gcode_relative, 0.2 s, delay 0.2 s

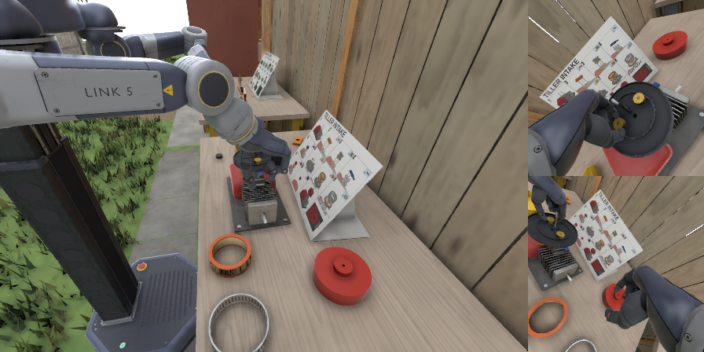R 464 -291 324, 0 1 -100, 91 42 0, 22, tips 15 21 124, 15 72 126, 6 44 74, -10 40 66, -21 39 59. L 504 44 220, 0 0 -100, -94 34 0, 9, tips 15 -30 124, 16 -64 125, 6 -44 71, -10 -40 62, -21 -40 56. Base. Camera 380 -688 606, 18 81 -56, 98 -21 1

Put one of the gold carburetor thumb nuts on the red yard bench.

T1 G91 G1 X0.1 Y-0.4 Z-0.2 A0.0 B0.0 C0.0 S21.6
T2 G91 G1 X1.3 Y0.3 Z0.9 A0.0 B-0.4 C26.1 S0.0
T2 M100 (middle) 0.0 -0.1 -1.8
T2 M100 (ring) 0.0 0.1 -1.7
